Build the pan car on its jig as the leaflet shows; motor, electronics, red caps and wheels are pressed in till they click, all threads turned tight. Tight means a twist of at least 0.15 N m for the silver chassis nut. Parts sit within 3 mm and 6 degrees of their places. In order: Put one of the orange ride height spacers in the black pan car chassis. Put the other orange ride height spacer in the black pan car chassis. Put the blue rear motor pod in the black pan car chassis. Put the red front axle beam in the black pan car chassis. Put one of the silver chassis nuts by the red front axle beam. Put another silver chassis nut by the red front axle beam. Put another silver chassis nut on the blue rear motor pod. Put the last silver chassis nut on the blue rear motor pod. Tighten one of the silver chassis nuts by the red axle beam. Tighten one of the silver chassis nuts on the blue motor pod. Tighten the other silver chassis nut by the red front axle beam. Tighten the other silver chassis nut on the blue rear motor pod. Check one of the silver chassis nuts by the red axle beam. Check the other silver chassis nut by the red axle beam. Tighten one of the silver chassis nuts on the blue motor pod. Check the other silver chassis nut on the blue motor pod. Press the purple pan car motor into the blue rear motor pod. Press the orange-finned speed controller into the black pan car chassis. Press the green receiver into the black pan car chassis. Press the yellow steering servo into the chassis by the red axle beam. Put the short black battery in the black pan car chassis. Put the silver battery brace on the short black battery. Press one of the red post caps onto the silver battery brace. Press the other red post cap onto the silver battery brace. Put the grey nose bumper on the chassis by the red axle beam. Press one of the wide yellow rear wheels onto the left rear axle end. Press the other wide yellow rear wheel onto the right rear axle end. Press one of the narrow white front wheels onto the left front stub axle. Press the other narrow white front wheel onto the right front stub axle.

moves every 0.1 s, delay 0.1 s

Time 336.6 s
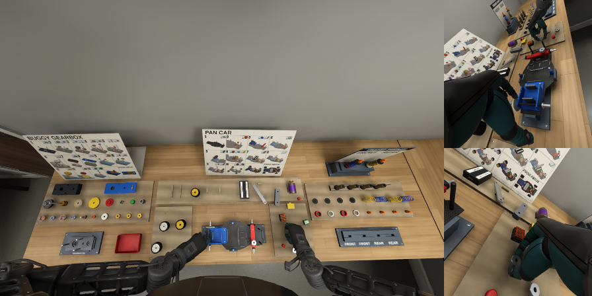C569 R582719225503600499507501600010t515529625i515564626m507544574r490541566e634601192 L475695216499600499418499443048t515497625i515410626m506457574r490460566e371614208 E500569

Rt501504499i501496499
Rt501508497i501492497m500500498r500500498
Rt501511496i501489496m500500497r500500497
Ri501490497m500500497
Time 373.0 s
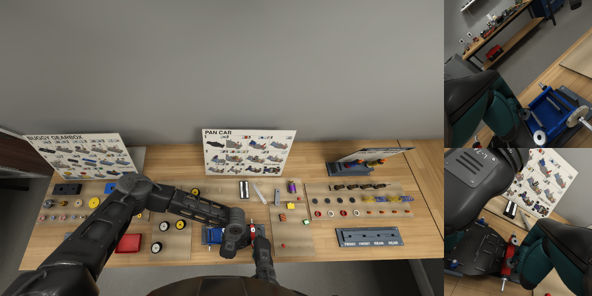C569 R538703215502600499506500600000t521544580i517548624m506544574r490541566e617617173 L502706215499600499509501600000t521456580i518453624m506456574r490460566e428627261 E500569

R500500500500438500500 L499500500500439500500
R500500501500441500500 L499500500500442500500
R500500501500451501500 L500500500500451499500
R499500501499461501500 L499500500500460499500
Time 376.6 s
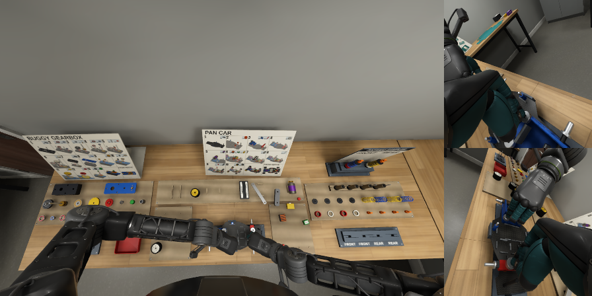C569 R539708216503600500413502550000t521543581i518541622m506544574r490541566e633609198 L505710214500600499414501552000t521456580i518458622m506456574r490460566e402632241 E500569

R502510499500557500500e473522450 L495511498501557500500e554490545
R502510498500562501500i496524506e464526448 L494512498500562500500i496478505e560493533
R501509497500563501500i496526506e456527449 L493512499500563500500e558502515
R501509497500562500500i495527506 L492512499500562500500i496478505e555507502
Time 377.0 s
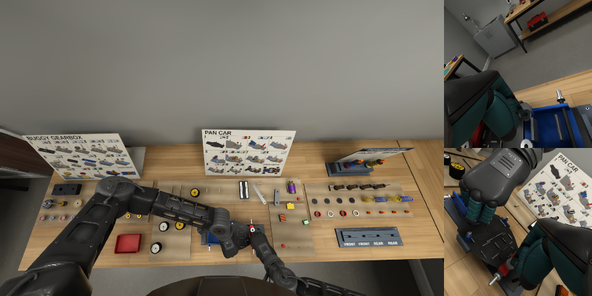C569 R539708215502600499470502596000t521543580i519540622m506544574r490541566e624616179 L504710213500600499473501596000t521456580i518455624m506456574r490460566e422627260 E500569

R500507497501555500500i496527506 L493509500500555500500i496478504e546508496
R498498497501533500500i496527505 L495500503501533500500i496477504e526503498
R498492498i496527505 L497494504
R501493502501503499500i497522503 L498494502i498488502
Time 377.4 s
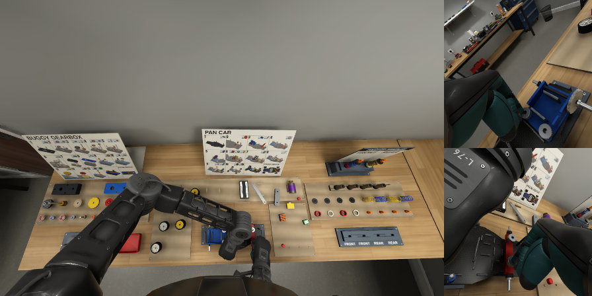C569 R538705214501600498540501592000t521544580i517551625m506544574r490541566e606621164 L502707215500600500543500590000t521456580i516446626m506456574r490460566e439627263 E500569

Ri499504500 L501496501499501500500i501510498
Ri501490498 Li502514497
Ri502488498 Li502513497
R500500501501493500500i502490498 L501501500500493500500
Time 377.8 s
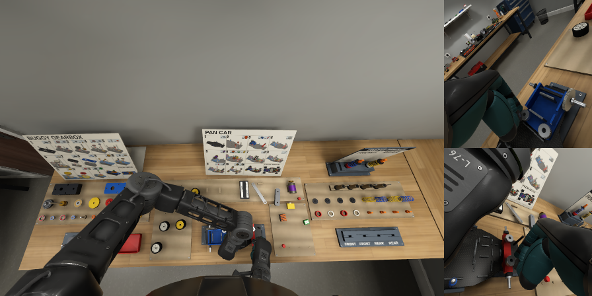C569 R538703214502600499542500591000t521544580i515559627m506544574r490541566e606621163 L502705215499600499545501589000t521456580i516446626m506456574r490460566e439626263 E500569

R500501503501471501500i501495498 L501501499501471500500
R501501505500451501500 L501502499501450500500
R502501505500441500500i500499500 L500501501500440500500
R500500502500439500500i500497500 L499501501500439500500
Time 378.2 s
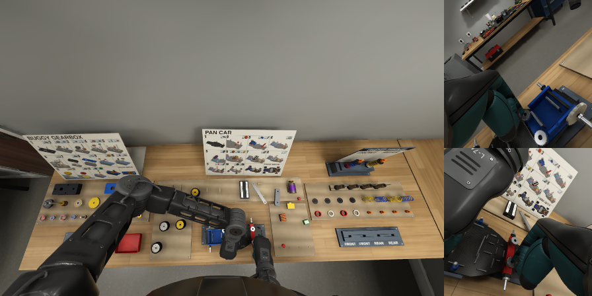C569 R538703215501600499506500600000t521544580i517548624m506544574r490541566e616617171 L502706215499600500509500600000t521456580i517452625m506456574r490460566e428628260 E500569

R500500500500438501500i500498499 L499501501500439500500
R500500500500442501500i500500501 L499500500500442499500
R500500501500452501500i500501500 L499500500500452499500
R499500501500461501500 L499500499500461499500
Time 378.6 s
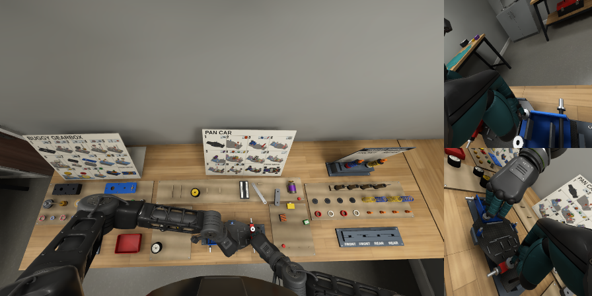C569 R539703216503600500428502570000t521544580i517547624m506544574r490541566e631606191 L502706215499600500430499571000t521456580i517452625m506456574r490460566e404631246 E500569

R500500501500465501500i500501500 L500500500501465499500
R500500500500467500500i500502501 L500500500501467500500
R499500500500468500500 L499501500500469500500
R500501500500469500500e498499536 L499501500500469500500
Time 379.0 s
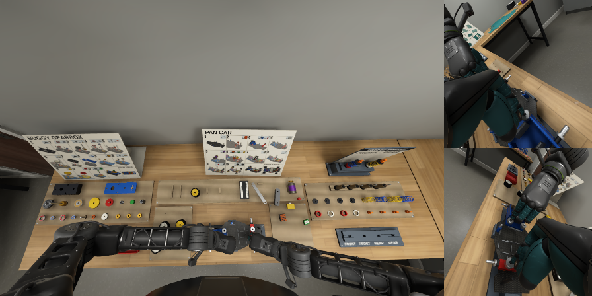C569 R539703217502600500405502530000t521544580i518545624m506544574r490541566e635603206 L502706215499600499405499531000t521456580i517452625m506456574r490460566e394633226 E500569

R500501501500470500500i499501500e496500532 L499501499501469500500
R499500499499467500500 L500500498501467500500
R498500499499463500500e489503543 L500500499501464500500
R498500501500461500500 L500500500501462500500
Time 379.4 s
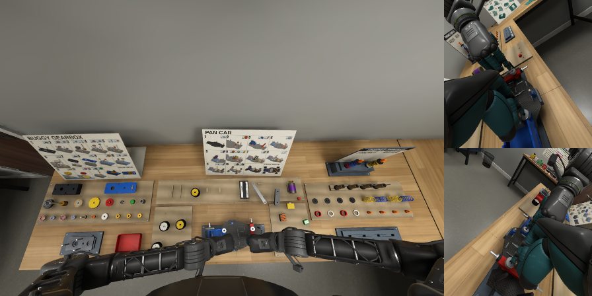C569 R540705217502600501401502487000t521544580i517546624m506544574r490541566e634605220 L503708214499600499401499486000t521456580i517452625m506456574r490460566e393636203 E500569

R498500499500457500500i500502501 L500501499500457500500e524496431
R498500499500450500500 L500501499500449500500
R499500499500443500500 L500500499501443501500e550489427
R499500499500440500500 L500500497501440501500
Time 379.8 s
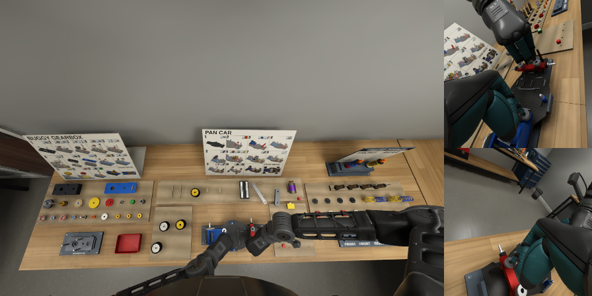C569 R538703218501600501431502427000t521544580i518547624m506544574r490541566e625606240 L502705215500600499433499426000t521456580i517452625m506456574r490460566e401632175 E500569

R499504499500450500500 L501504500501450501500
R499513497500473500500 L501513502500473501500
R499517496 L501516504
R500512498i499502501 L500513502
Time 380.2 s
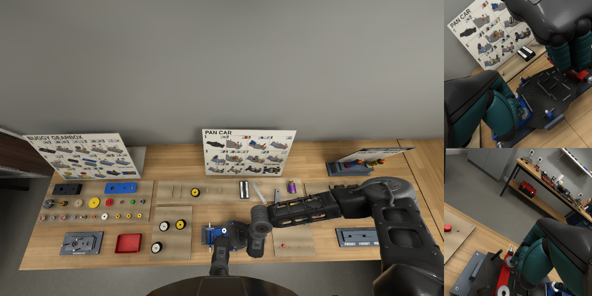C569 R538706217500600501490501401000t521544580i518547624m506544574r490541566e610613255 L503709213500600499491499400000t521456580i517452625m506456574r490460566e422631156 E500569

R500511502501512499500i499504502 L501512498499512500500i499495502
R499510504501535499500 L503511497499535501500i499494502e465511528
R499510506500553500500 L504511496500553501500i498490504e449515548
R500510506500559501500i498511504 L503511495500559501500e447515565
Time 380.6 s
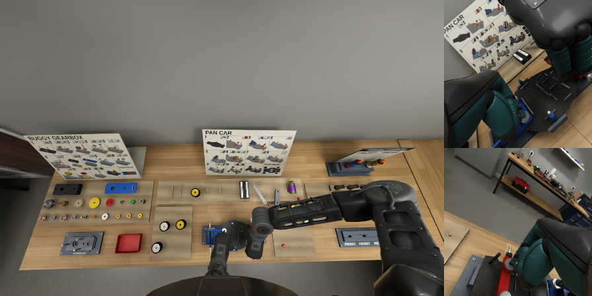C569 R538708215501600500481500402000t521543580i519540622m506544574r490541566e614613250 L503710215500600500482500402000t521456580i519460622m506456574r490460566e416633160 E500569

R501510505501557500500i498512504 L501510493499557501500i497486506
R503510504500550500500i497514505 L500510494499550501500i497484506
R504510503500544500500i497515505 L499510494499544501500
R504510502500540500500i497516505 L499510495500540501500i497481506
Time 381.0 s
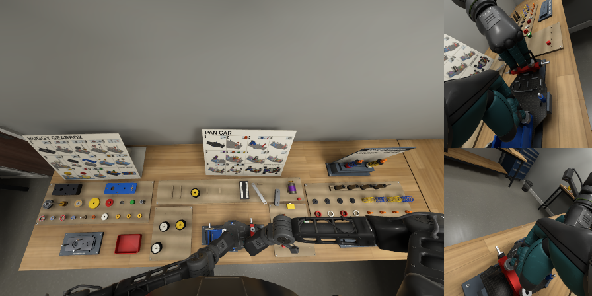C569 R537708216501600500412501452000t521543581i519540622m506544574r490541566e629609230 L505710215500600500413500451000t521456580i519461621m506456574r490460566e397637188 E500569

R505510501500537500500e509501455 L498510495500538501500i497483506
R505510500500536500500e505502459 L497510496500536501500i497482506
R505510499500535499500i496520506e502503461 L497510497500535501500
R504510498500535499500i496520506e499505463 L496511497500535501500i497481506
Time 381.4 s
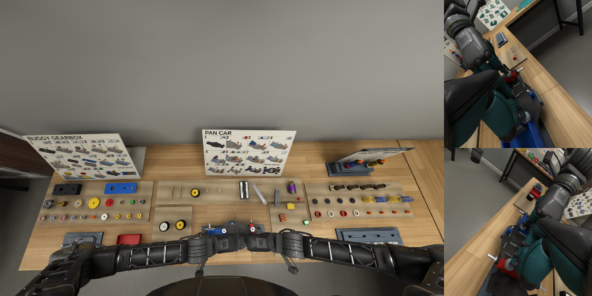C569 R538708217501600500400501497000t521543581i519540622m506544574r490541566e634608212 L505710214500600500400500497000t521457580i519460621m506456574r490460566e395637215 E500569

R503510499500535500500i496521506e496506462 L495511498500536501500i497480506
R503510499500536500500i496519506e493508460 L495511498500536501500i496479506
R503510498500538500500i496520506e489510458 L495511498500538501500i496478506
R503510498500547500500i496521506e482515453 L494511498501547500500i496477506
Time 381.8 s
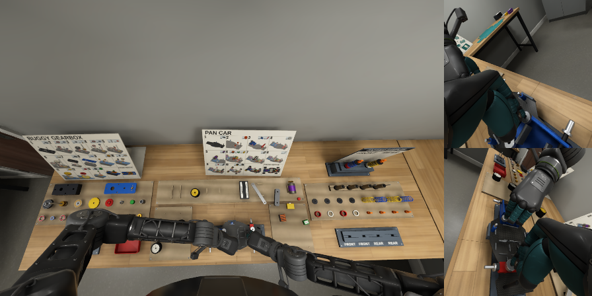C569 R539708216502600499410502544000t521544580i518541622m506544574r490541566e633609198 L505710213500600499411500545000t521457580i518459622m506456574r490460566e402634239 E500569

R503510498500557500500i496523506e473520447 L494512498501557500500i496476506
R503510497500562499500i496523506e463525445 L493512498500562501500i496475505
R503510497500562499500i496524506 L493512499500562501500e563496524
R502510498500562500500i496525506 L492512500500562500500i496476505e556505505
